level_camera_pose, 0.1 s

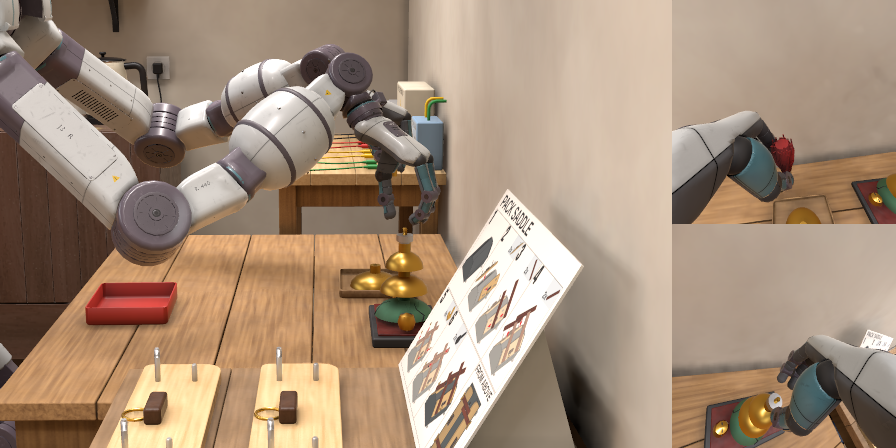R 121 371 1781, 0 100 0, 77 0 -63, 41, tips 21 27 153, 34 88 155, 9 88 154. L 114 335 2083, 9 91 -39, -98 1 -21, 0, tips 22 -45 152, 24 -74 154, 9 -56 78. Base. Camera 590, 0 22 98, 100 0 0
R530593695500600500577500437041t500500500i500500500m500500500 L529584771509591461402501479000t500500500i500500500m500500500 B500500500

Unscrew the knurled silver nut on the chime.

R530594695m500499500 Lt504480492i503520492
